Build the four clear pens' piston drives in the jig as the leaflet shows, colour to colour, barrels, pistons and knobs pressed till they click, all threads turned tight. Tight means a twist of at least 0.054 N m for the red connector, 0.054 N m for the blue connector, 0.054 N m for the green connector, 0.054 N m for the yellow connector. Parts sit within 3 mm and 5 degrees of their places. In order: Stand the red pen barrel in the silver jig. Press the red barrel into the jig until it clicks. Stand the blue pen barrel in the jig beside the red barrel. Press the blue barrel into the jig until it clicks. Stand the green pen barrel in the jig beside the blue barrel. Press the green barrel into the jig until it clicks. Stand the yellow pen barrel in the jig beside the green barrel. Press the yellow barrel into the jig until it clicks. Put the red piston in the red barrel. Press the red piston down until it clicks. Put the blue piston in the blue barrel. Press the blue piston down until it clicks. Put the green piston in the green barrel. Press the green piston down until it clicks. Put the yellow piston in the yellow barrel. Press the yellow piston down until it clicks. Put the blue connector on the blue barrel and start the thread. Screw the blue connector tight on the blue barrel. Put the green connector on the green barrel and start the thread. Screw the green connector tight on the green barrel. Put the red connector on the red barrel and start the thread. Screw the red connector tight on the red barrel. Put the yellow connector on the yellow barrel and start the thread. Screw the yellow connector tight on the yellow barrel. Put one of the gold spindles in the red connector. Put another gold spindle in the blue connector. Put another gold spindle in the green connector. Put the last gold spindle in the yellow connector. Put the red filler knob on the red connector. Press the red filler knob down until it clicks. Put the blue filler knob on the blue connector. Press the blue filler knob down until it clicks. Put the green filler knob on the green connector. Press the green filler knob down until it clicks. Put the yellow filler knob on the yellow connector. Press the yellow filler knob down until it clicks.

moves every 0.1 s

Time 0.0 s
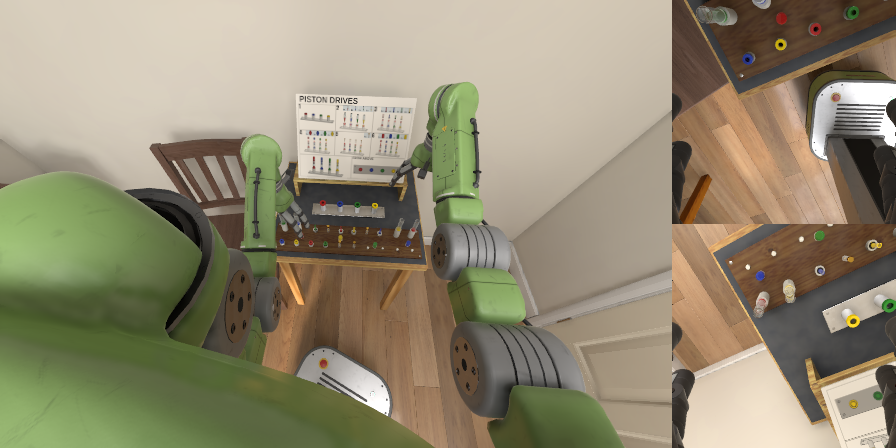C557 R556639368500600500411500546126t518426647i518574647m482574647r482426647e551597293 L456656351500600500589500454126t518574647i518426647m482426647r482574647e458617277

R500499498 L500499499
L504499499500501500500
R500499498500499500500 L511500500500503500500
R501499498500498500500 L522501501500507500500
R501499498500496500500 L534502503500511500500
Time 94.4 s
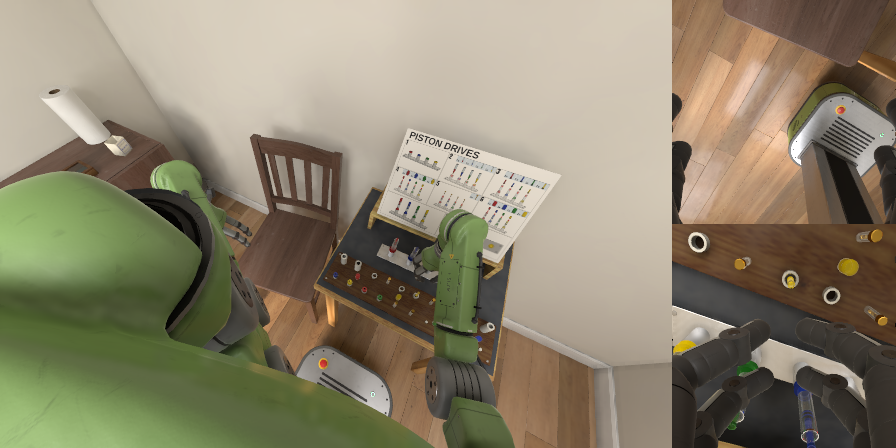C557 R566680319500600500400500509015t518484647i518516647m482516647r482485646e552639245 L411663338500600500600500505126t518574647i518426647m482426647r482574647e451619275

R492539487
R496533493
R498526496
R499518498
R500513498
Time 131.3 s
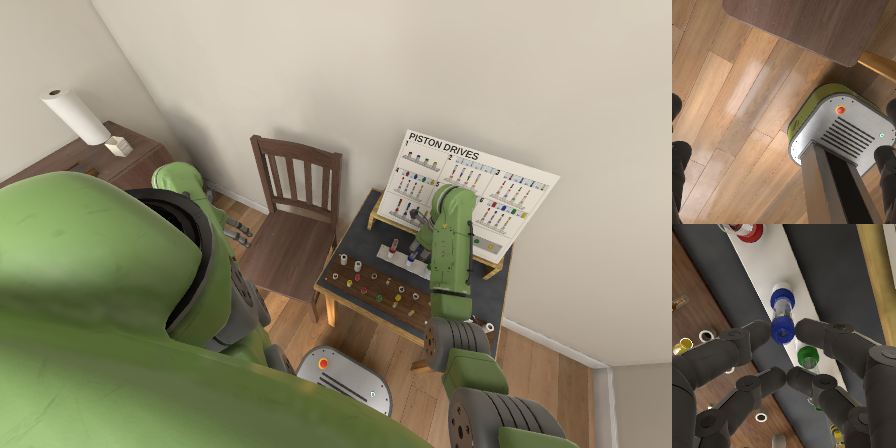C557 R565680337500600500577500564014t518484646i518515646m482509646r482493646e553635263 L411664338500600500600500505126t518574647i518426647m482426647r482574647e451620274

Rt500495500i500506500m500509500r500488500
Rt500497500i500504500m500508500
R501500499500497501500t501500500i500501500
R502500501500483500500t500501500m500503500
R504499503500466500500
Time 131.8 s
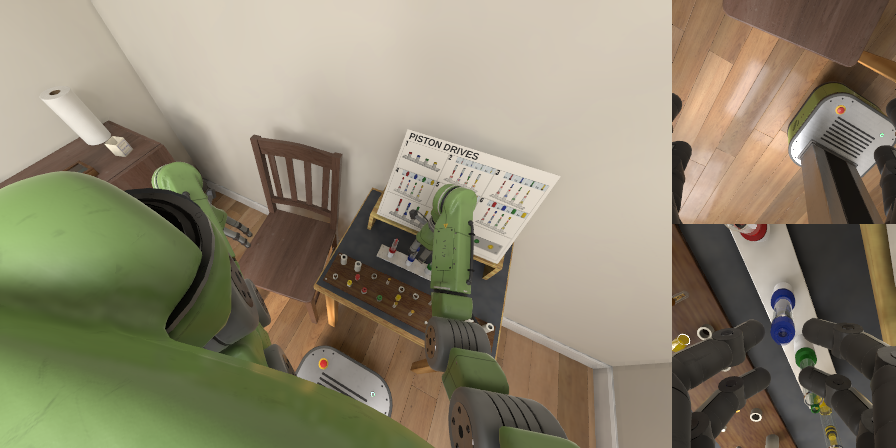C557 R566681338500600500570500571023t518481646i518520646m482518646r482482646e554635263 L411664338500600500600500505126t518574647i518426647m482426647r482574647e451620274

R504499505500452500500r500499500
R503500506500446500500
R501499508500443500500
R500499508500443500500
R498500507501443500500
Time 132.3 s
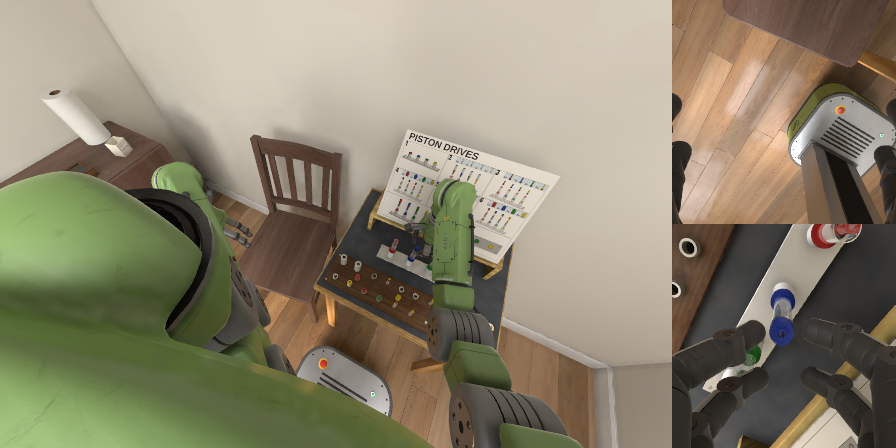C557 R567681342500600500480500598022t518481646i518519646m482519646r482481646e554631267 L411664338500600500600500505126t518574647i518426647m482426647r482574647e451620274

R497499506501442500500
R495499505500442500500
R494499504500443500500
R493500502500443500500
R492500501500444500500
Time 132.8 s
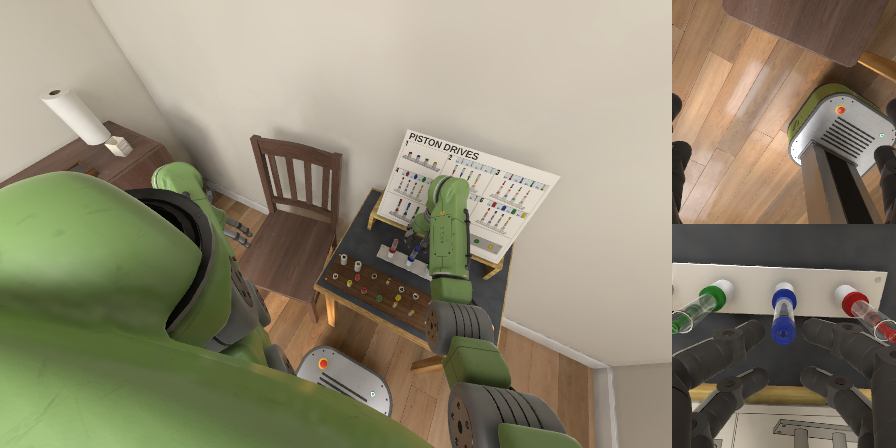C557 R564681345500600500405500530022t518481646i518519646m482519646r482481646e553628269 L411664338500600500600500505126t518574647i518426647m482426647r482574647e451620274

R493499500501452500500
R494499499501462500500
R497500498500476500500
R499499498500488500500
R500499498500495500500
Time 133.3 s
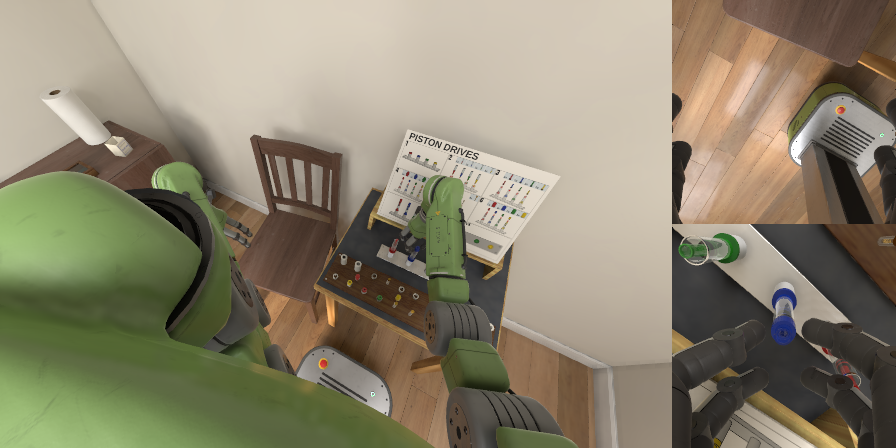C557 R561681345500600500404500471022t518481646i518519646m482519646r482481646e552628269 L411664338500600500600500505126t518574647i518426647m482426647r482574647e451620274

hold
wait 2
Rt500502500i500498500m500498500r500503500
Rt500504500i500496500m500496500r500505500
Rt500504500
Rt500504500i500496500m500496500r500505500
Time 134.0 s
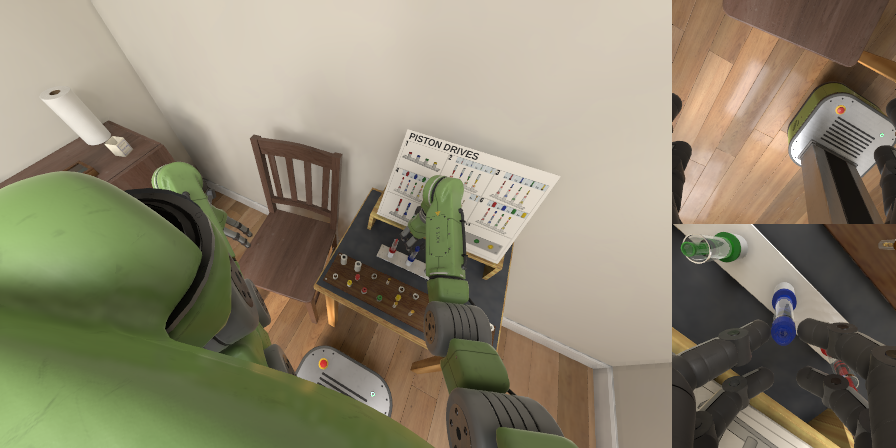C557 R561681345500600500405500470016t518484646i518517646m482516646r482485647e552628269 L411664338500600500600500505126t518574647i518426647m482426647r482574647e451620274

Rt500504500i500496500m500496500r500505500
Rt500504500i500496500m500496500r500505500
Rt500499500i500501500m500496500r500505500
Rm500496500r500505500
Rm500496501r500505500
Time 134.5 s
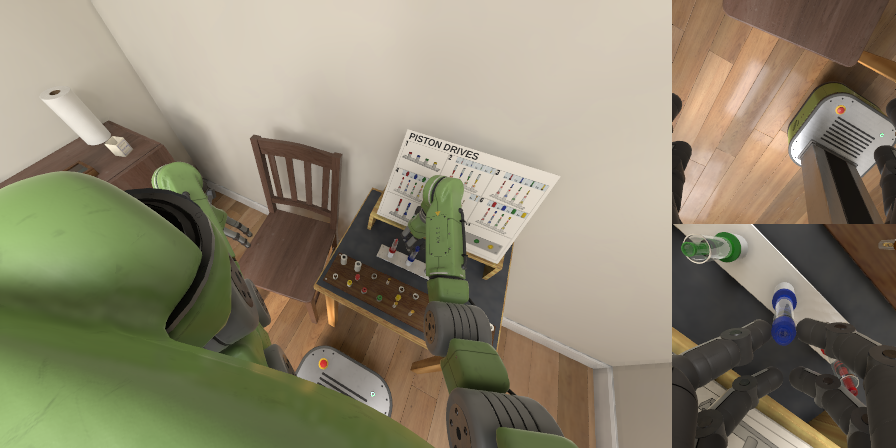C557 R561681345500600500405500470015t518485647i518516646m482510646r482492647e552628269 L411664338500600500600500505126t518574647i518426647m482426647r482574647e451620274

Rm500496500r500505500
Rm500495500
Rt500507498i500491497m500490496r500510496
Rt500523488i500468483m500469480r500531479
Rt501500500i500500501m500496499r500501499
Rt500514494i500480491m500477488r500523487
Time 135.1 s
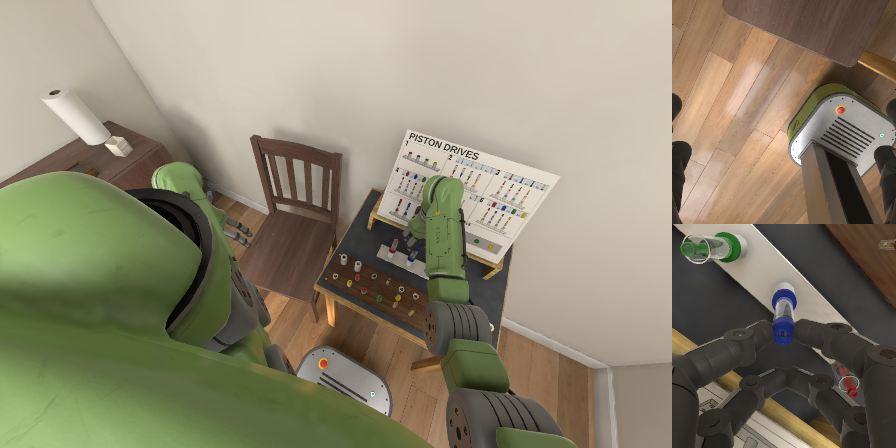C557 R561681345500600500405500470009t518487646i518513646m482506646r482496646e552628269 L411664338500600500600500505126t518574647i518426647m482426647r482574647e451620274

Rt500528484i500462475m500460470r500540469
R500499499500501500500t500538473i500451458m500451452r500550451
R501499499500504500500
R501499499500508500500m500451453
R503499499500518500500i500451459
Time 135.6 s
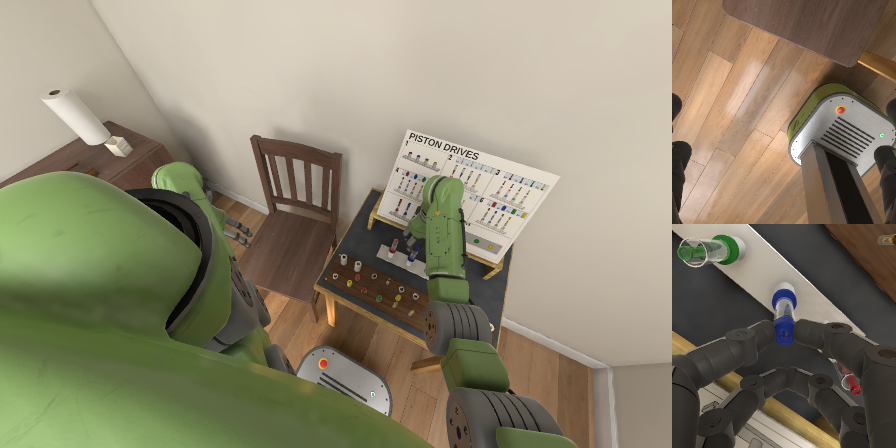C557 R561681345500600500403500476007t518489645i518513645m482506646r482497646e552628269 L411664338500600500600500505126t518574647i518426647m482426647r482574647e451620274

R505499499500529500500t500535475
R507500498500541500500
R508500497500549500500
R508501496500552500500
R507502494500552500500
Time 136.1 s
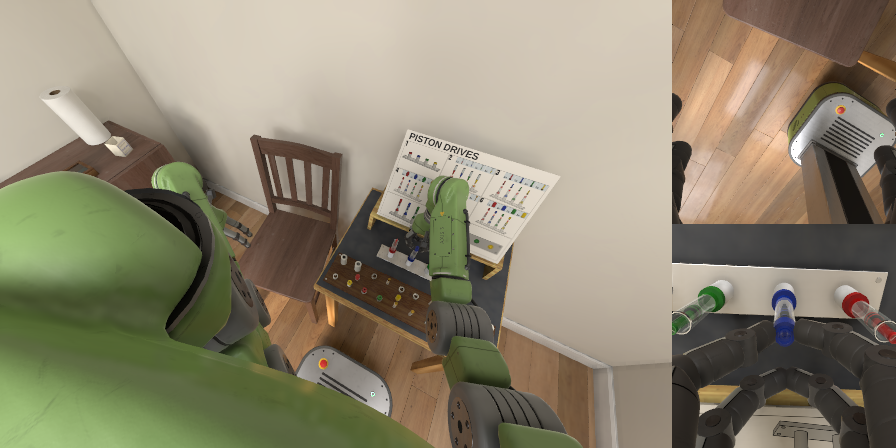C557 R565681345500600500413500549007t518489645i518513645m482506646r482497646e554629269 L411664338500600500600500505126t518574647i518426647m482426647r482574647e451620274

R506502493501552500500
R505503492500552500500
R503503491500552500500
R502503490500553500500
R501503490500553500500
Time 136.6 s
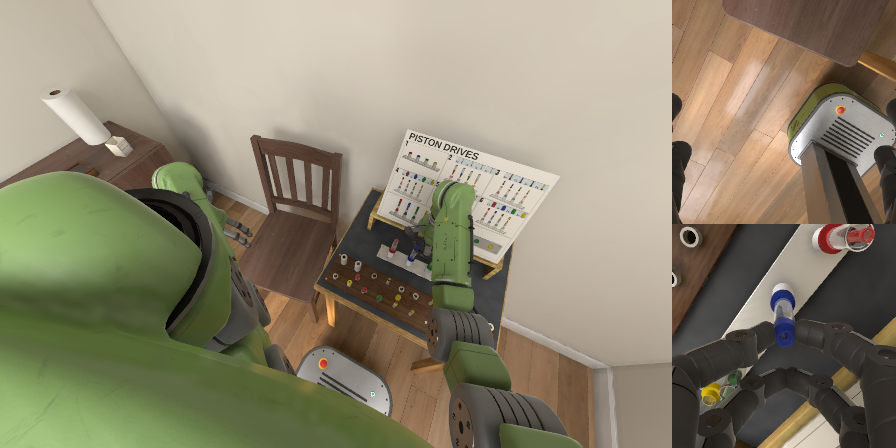C557 R567681342500600501490499600007t517489645i518513645m482506646r482497646e554632266 L412664338500600500600500505126t518574647i518426647m482426647r482574647e451620275

R500503491500551500500
R499503492499542500500
R499503493499530500500
R499503496500517500500
hold
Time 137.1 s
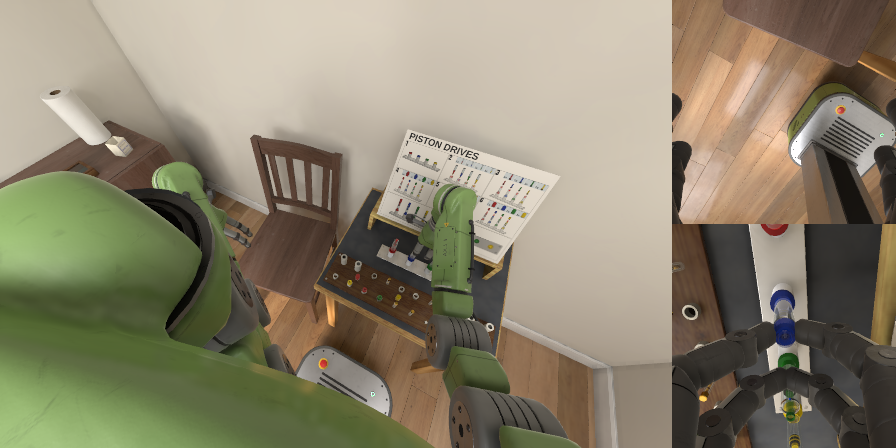C557 R566681339500600501554500584007t517489645i518513645m482506646r482497646e554634264 L412664338500600500600500505126t518574647i518426647m482426647r482574647e452620275

hold
hold
hold
R500500498t501519490i500470484m500470481r500530481
R500498498499500500500t500501500i500499500m500499500r500501500
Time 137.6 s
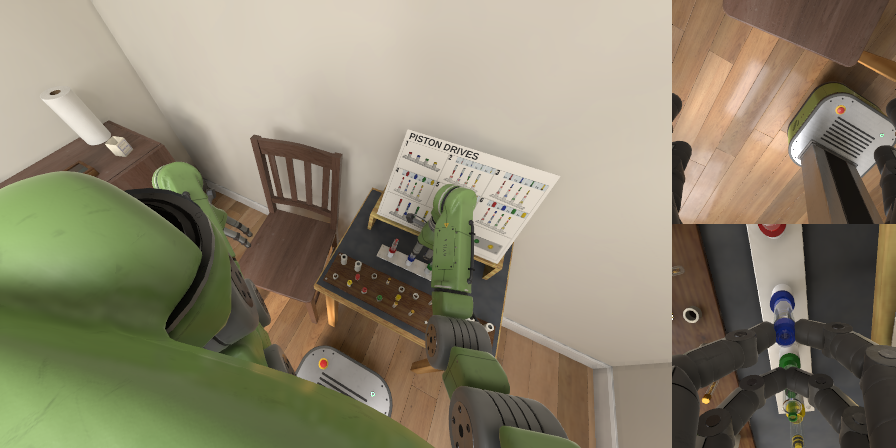C557 R566681339500600501554499584007t517489645i518513645m482506646r482497646e554634264 L412664338500600500600500505126t518574647i518426647m482426647r482574647e452620275

R500498499t500499500i500501500m500501500r500499500
R500497499t500499500i500501500m500501500
Rt500499499i500501499m500501499r500499499
R500497499500498500500t500501499i500498499m500498499r500502499
R501493500500488500500t500495500i500504500m500505500r500495500
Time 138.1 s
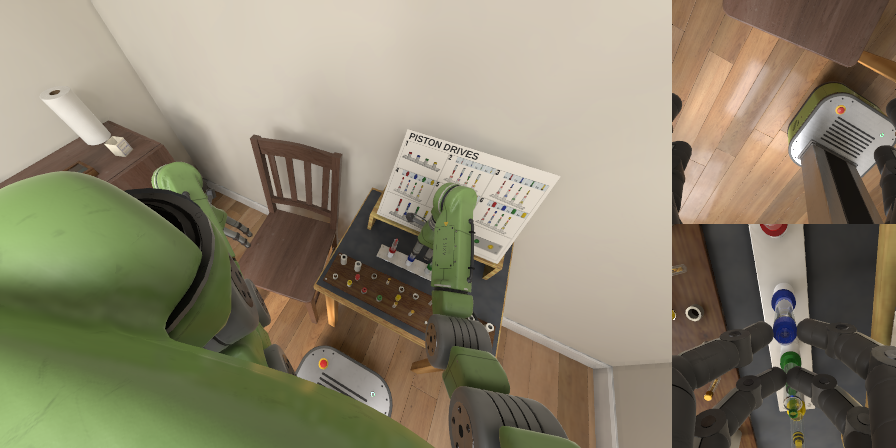C557 R566680338500600500554500584013t517486645i518516646m482509646r482494646e554634264 L411664338500600500600500505126t518574647i518426647m482426647r482574647e451620274

R502487502500477500500t501492501i500507500m500511500r500488500
R501480500500472500500i500507501r500487500
R497476497500471500500t501497501i500503501
R489480487500471500500t500501501i500499501r500494501
R482488476500471500500
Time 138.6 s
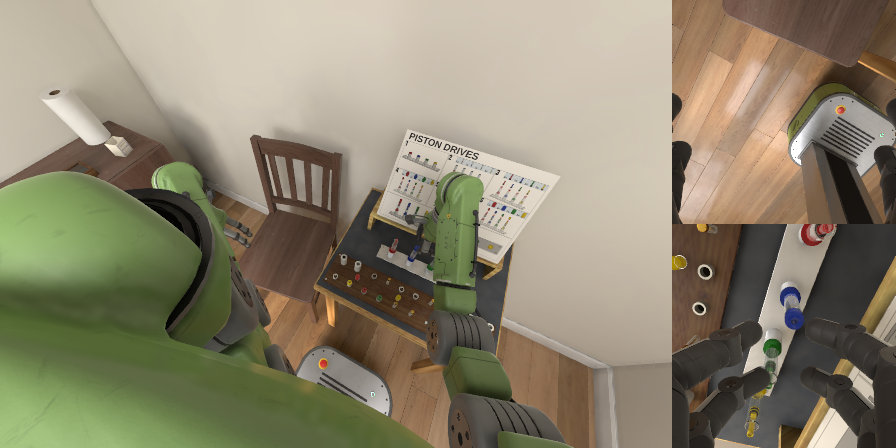C557 R564671337500600500508500600026t518479646i518522647m482519646r482482646e553631264 L411664338500600500600500505126t518574647i518426647m482426647r482574647e451620274

R478498465500471500500t500501500
R476506460500471500500
R474514460499471500500
R472520464499470500500
R469527471499470501500
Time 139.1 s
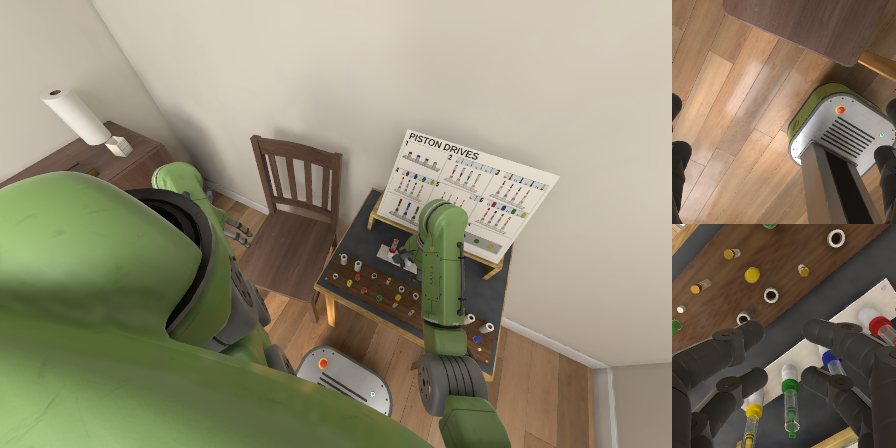C557 R551675319500600501456500590023t518480646i518520647m482519646r482480647e548637246 L411664338500600500600500505126t518574647i518426647m482426647r482574647e451620275

R467531478500471501500
R469534486500472500500
R473533492500471500500
R480529496500471501500
R486524498500472501500
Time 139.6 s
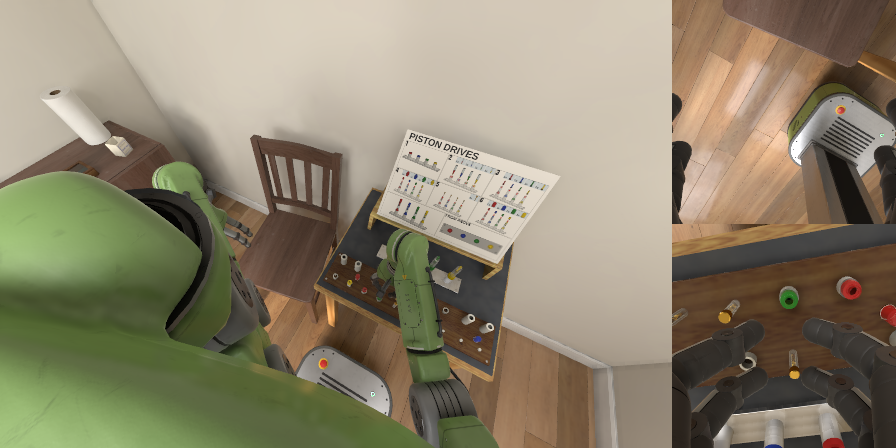C557 R536692312500600500416500554023t518480646i518520647m482519646r482480647e544643237 L412664338500600500600500505126t518574647i518426647m482426647r482574647e452620275

R492519499500476500500
R496513499501482500500
R498508499501490501500
R500505499
hold
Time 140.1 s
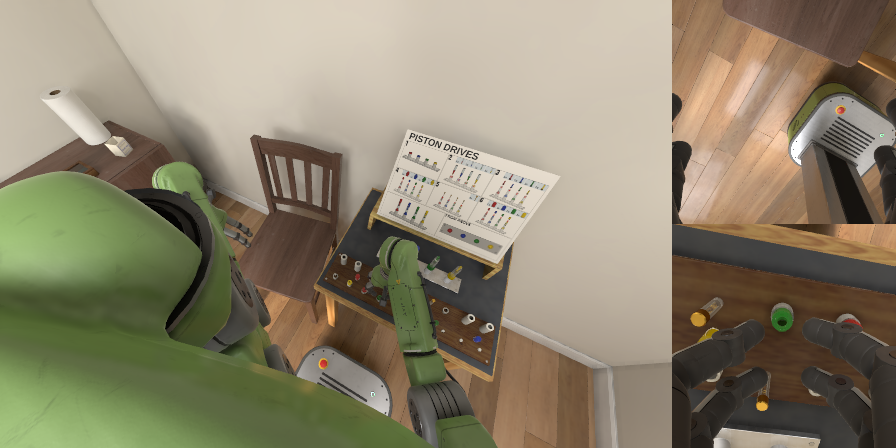C557 R533699312500600500404500528023t518480646i518520647m482519646r482480647e544644236 L412664338500600500600500505126t518574647i518426647m482426647r482574647e451620275

hold
hold
R501507499
R501514499
R501513499
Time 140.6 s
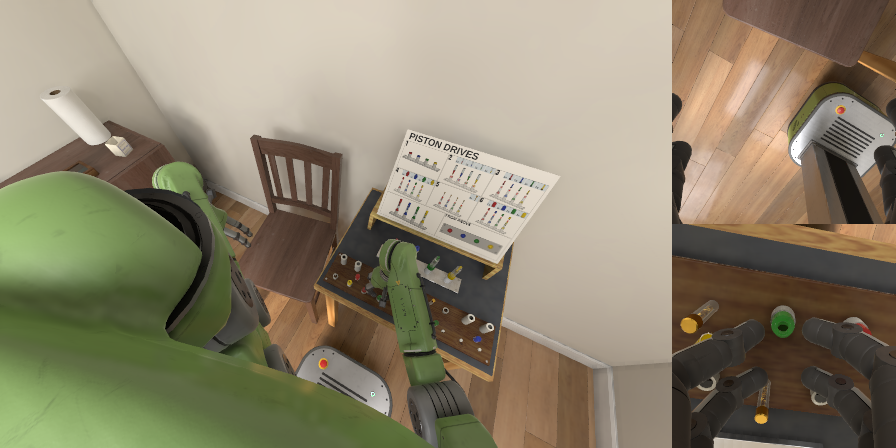C557 R534702313500600500404500529023t518480646i518520647m482519646r482480647e544645236 L412664338500600500600500505126t518574647i518426647m482426647r482574647e451620275

R501507499t500502500i500497499m500498500r500504499
R500504498t500504500i500495499m500496500r500506499
R500503498t500504500i500495500m500496500r500506500
Rt500504500i500496500m500496500r500505500
Rt500504500i500496500m500496500r500504500
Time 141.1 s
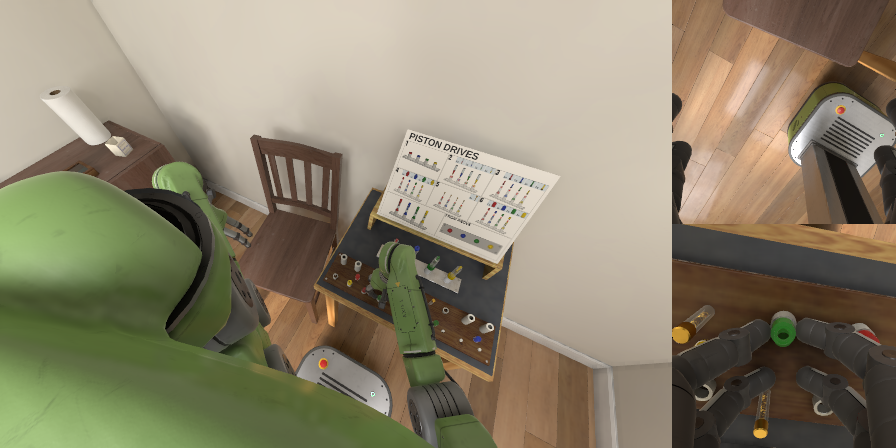C557 R534705312500600500404500529014t518485646i518515646m482515646r482486647e544645236 L412664338500600500600500505126t518574647i518426647m482426647r482574647e451620275

Rt500504500i500495500m500496500r500505500
Rt500499500i500501500m500496500r500505500
Rt500499500i500501500m500496500r500505500
Rm500496500r500505500
Rm500495500r500505500
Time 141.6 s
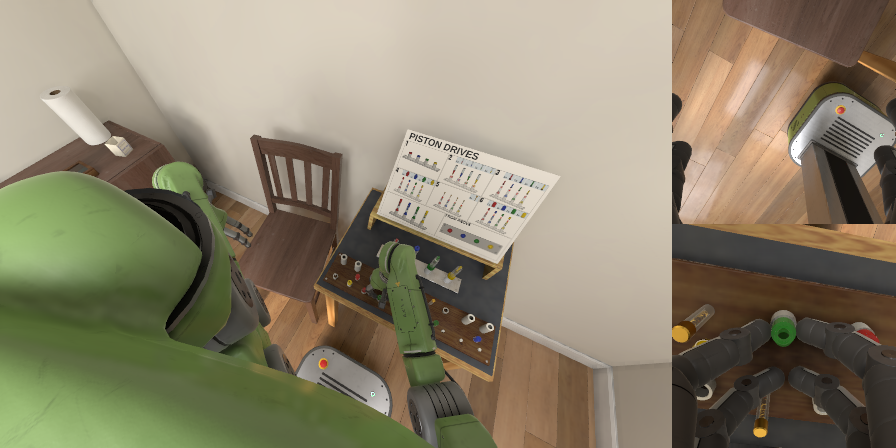C557 R534705313500600500404499529014t518485647i518516647m482510646r482493647e544645236 L412664338500600500600500505126t518574647i518426647m482426647r482574647e451620275

Rm500495500
Rm500495500
Rt500503499i500495498m500496498r500505498
R500498499500496500500t500502500i500497500m500497499r500502499
R497492499500477500500t500505500i500495500m500497499
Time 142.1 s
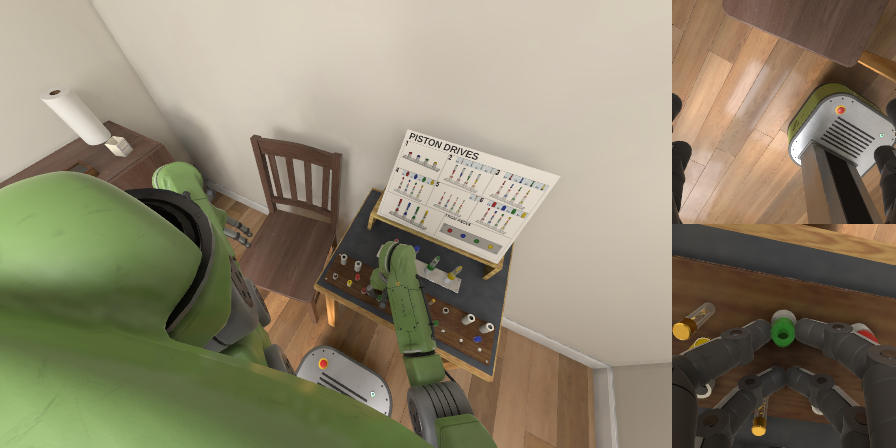C557 R534705313500600500404500527012t518486647i518514646m482507647r482494647e544645236 L412664338500600500600500505126t518574647i518426647m482426647r482574647e451620275

R494484499500457499500t500504499i500495499m500493498r500507497
R492470498500447499500t500508497i500489495m500487494r500514494
R492457497500444500500t500511495i500483492m500482491r500519491
R497448498500444500500
R504446499500444500500t500512495i500483493m500481491r500519491
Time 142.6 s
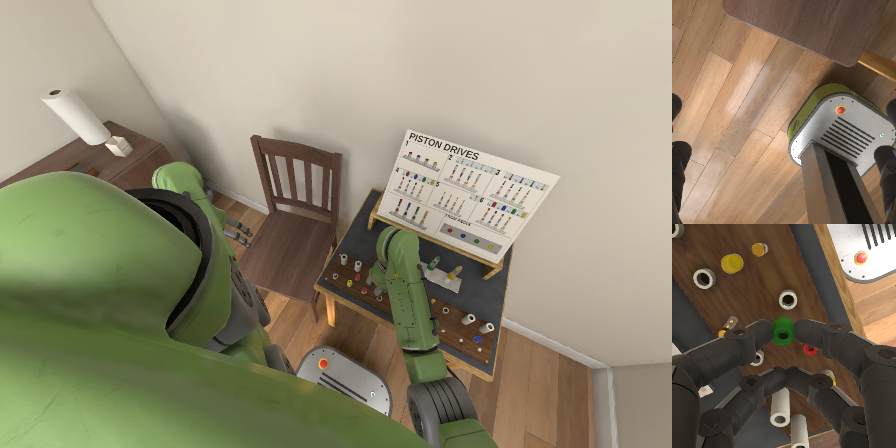C557 R531684312500600501427501432010t518487647i518513646m482506647r482496647e543640237 L412664338500600500600500505126t518574647i518426647m482426647r482574647e452620275

R515449503499445500500
R525454506499445500500
R535463510499444500500
R543472513500444500500
R549482515500444500500
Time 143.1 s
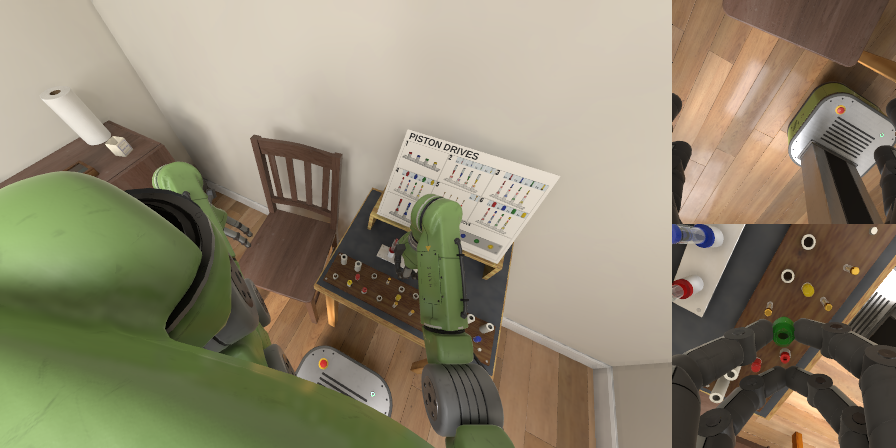C557 R548664318499600500520500402009t518487647i518513646m482506647r482496647e546625243 L412664338500600500600500505126t518574647i518426647m482426647r482574647e451620275

R553490516500444499500
R553499516501444499500
R551507516501444500500
R544513513501444500500
R535516509501446499500
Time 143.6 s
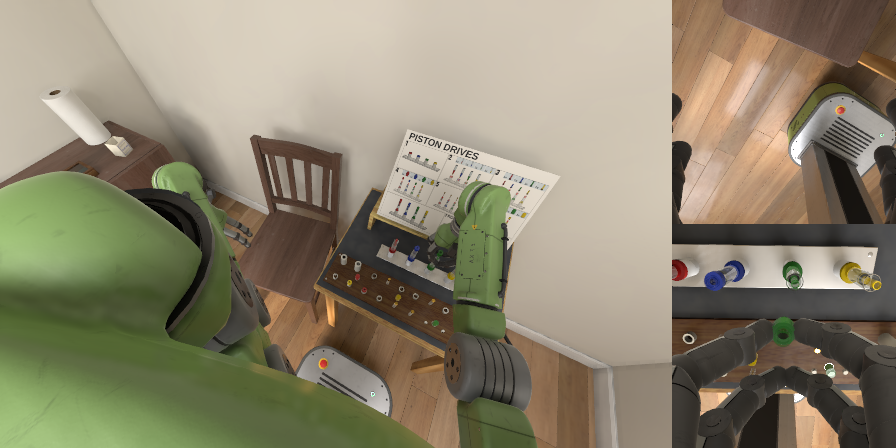C557 R573667326499600499594500466009t518487647i518513646m482506647r482496647e554617252 L411664338500600500600500505126t518574647i518426647m482426647r482574647e451620274

R523516505501454499500
R513515502501464499500
R506510501501479500500
R502506499
R500503499501499500500
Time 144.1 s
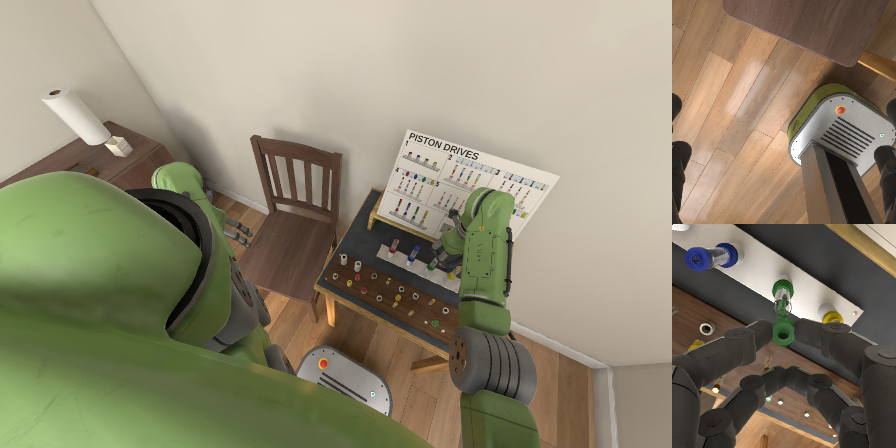C557 R579673327500600500600500509009t518487647i518513646m482506647r482496647e557616254 L411664338500600500600500505126t518574647i518426647m482426647r482574647e451620274

hold
hold
hold
R500504500
R499508501
R499511501
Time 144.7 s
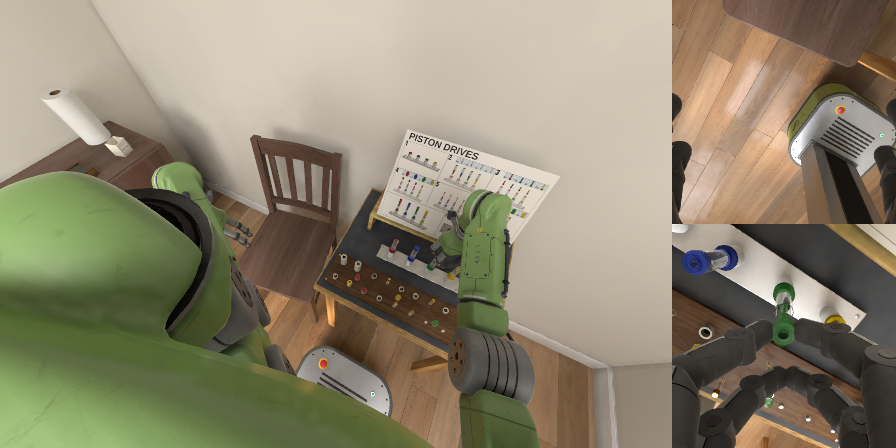C557 R578675328500600500600500509009t518487647i518513646m482506647r482496647e557617254 L411664338500600500600500505126t518574647i518426647m482426647r482574647e451620275

R500512499
R501510499
R501507499
R501504499
hold
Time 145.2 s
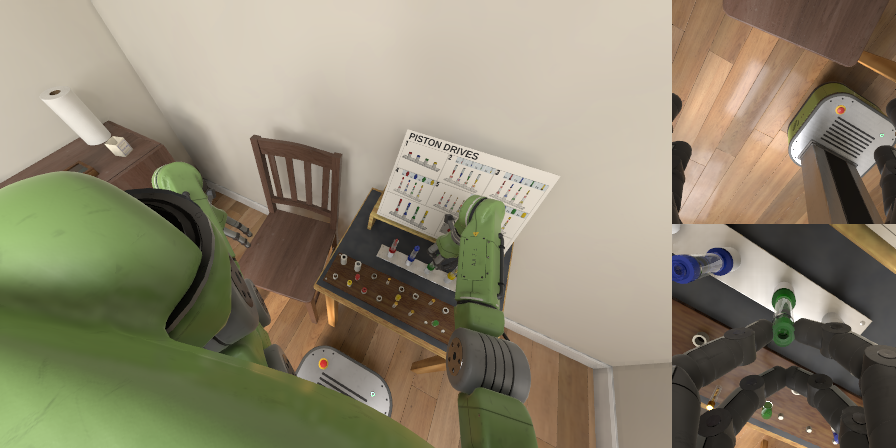C557 R578680328500600500600500509009t518487647i518513646m482506647r482496647e557619254 L411664338500600500600500505126t518574647i518426647m482426647r482574647e451620274

R500501499
hold
hold
R498500498500511500500t500514494i500481492m500479489r500521488
R496500499500525500500t500516492i500479490m500476487r500524486
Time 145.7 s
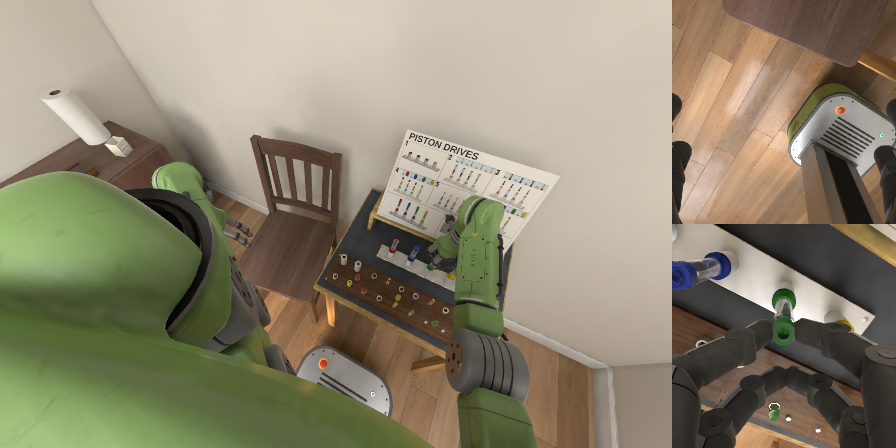C557 R578680328500600500600500503009t518487647i518513646m482506647r482496647e557620254 L411664338500600500600500505126t518574647i518426647m482426647r482574647e451620275

R494500500500540500500i500478489m500476486
R493500501500550500500
R493500503500555500500r500524486
R493500505500557500500
R495500506500557500500
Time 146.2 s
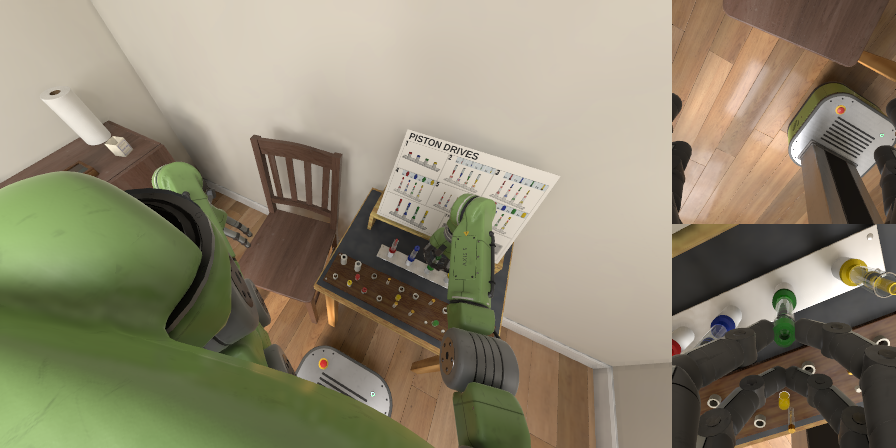C557 R574680330500600500557500418009t518488646i518513646m482506647r482496647e556623255 L411664338500600500600500505126t518574647i518426647m482426647r482574647e451620275

R496500506500557500500
R498500507500556500500
R499500508500556501500
R501500508500557501500
R503500507500557500500
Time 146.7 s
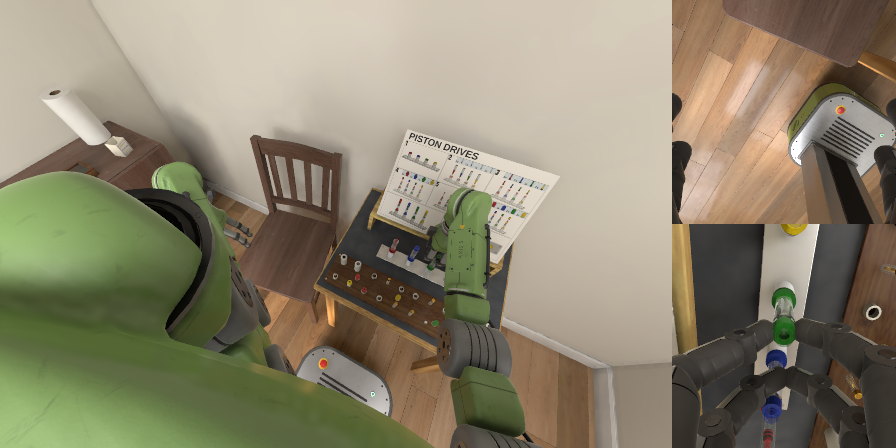C557 R573680335500600500457500410009t518488646i518513646m482506647r482496647e556626260 L411664338500600500600500505126t518574647i518426647m482426647r482574647e451620275

R505500506500557500500
R506500505500556500500
R507500503500556500500
R508500502501557500500
R509500500501557500500
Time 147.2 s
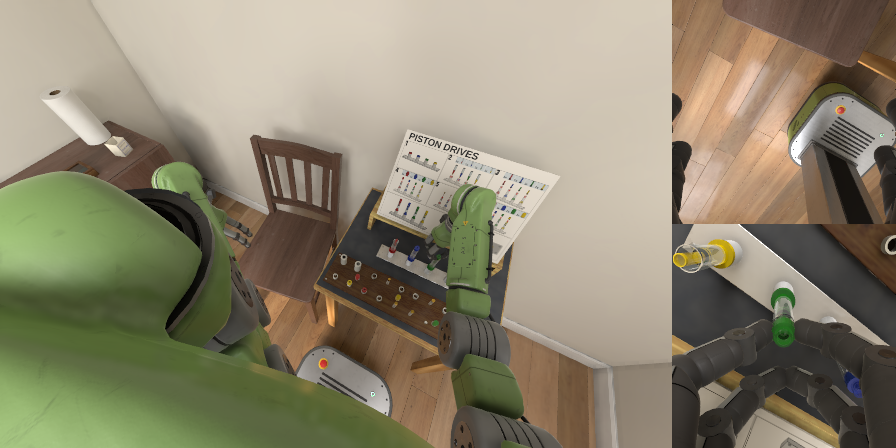C557 R577680337500600500400500491009t518488646i518513646m482506647r482496647e558627263 L411664338500600500600500505126t518574647i518426647m482426647r482574647e451620274

R509499499500556500500
R509500497500556500500
R508500495500557500500
R507500494500557500500
R506500492500556500500
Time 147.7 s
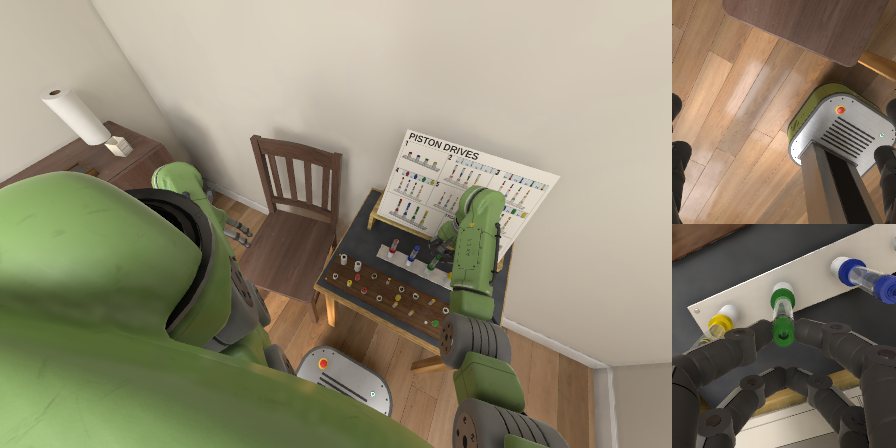C557 R581680336500600500442500582009t518488646i518513646m482506647r482496647e560630263 L411664338500600500600500505126t518574647i518426647m482426647r482574647e451620274

R504500491500557500500
R503500491500557500500
R501500490500556500500
R499500490500556500500
R497500491500557500500
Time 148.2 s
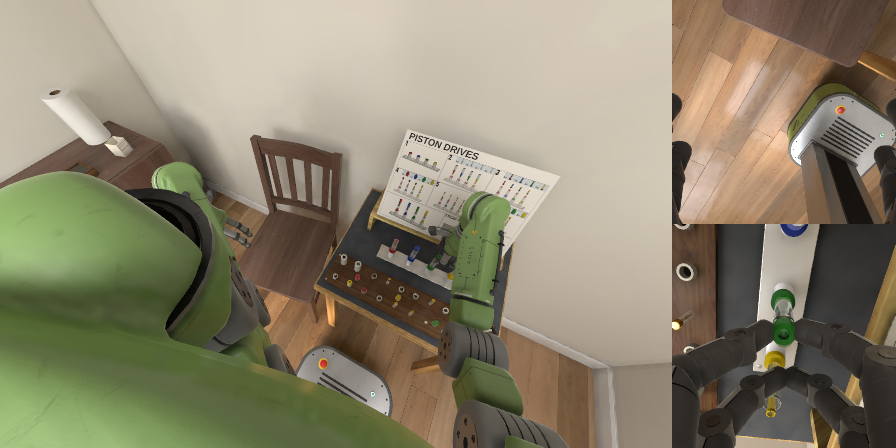C557 R582680331500600500541500591009t518488646i518513646m482506647r482496647e559634259 L411664338500600500600500505126t518574647i518426647m482426647r482574647e451620274

R496500492500555500500
R496500493500545500500
R496499495500532500500t500512495i500483493m500481491r500519490
R498499497500517500500t500504498i500494498m500493497r500507497
R499498499500506500500t500499500i500501500m500501500r500499500
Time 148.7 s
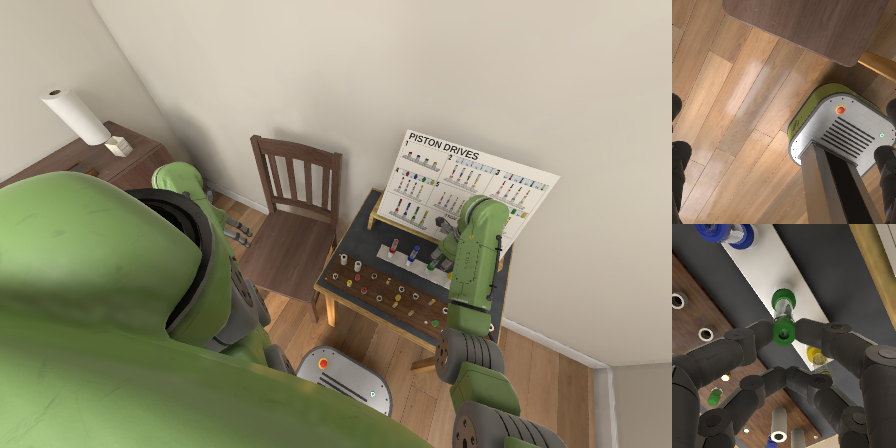C557 R580680329500600500586500551010t518487646i518513646m482506647r482496647e558636257 L411664338500600500600500505126t518574647i518426647m482426647r482574647e451620274

R500498499t500499500m500501500
Rt500498500i500501500m500502500r500498500
Rt500498500i500502500r500498500
Rt500494499i500505499m500506499r500494499
Rt500494500i500507500m500510499r500488499
Rt500496500i500505500
